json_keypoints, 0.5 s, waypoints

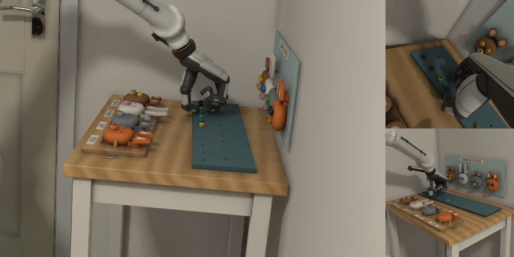R 740 -18 0, 0 0 -100, 100 1 0, 6, tips 25 47 154, 25 88 157, 9 62 105, -14 57 94, -30 55 85. Base. Camera -7 -1598 460, 40 87 -28, 92 -39 8
{"arm": {"points": [740.4, -18.5, 120.2, 726.9, -18.6, 0.2, 753.3, -18.4, 0.1], "thumb": [24.7, 46.9, 154.2], "index": [25.2, 87.5, 156.7], "middle": [8.7, 61.8, 104.9], "ring": [-13.8, 57.0, 93.6], "little": [-30.0, 55.2, 84.9]}, "base": [0.0, 0.0, 0.000]}

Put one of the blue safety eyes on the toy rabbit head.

{"arm": {"points": [740.4, -18.9, 118.5, 730.1, -18.9, -1.5, 750.3, -18.7, -1.5], "thumb": [23.7, 50.9, 154.2], "index": [25.2, 82.1, 156.7], "middle": [8.6, 62.0, 105.3], "ring": [-13.9, 57.2, 93.3], "little": [-29.7, 55.1, 85.0]}}
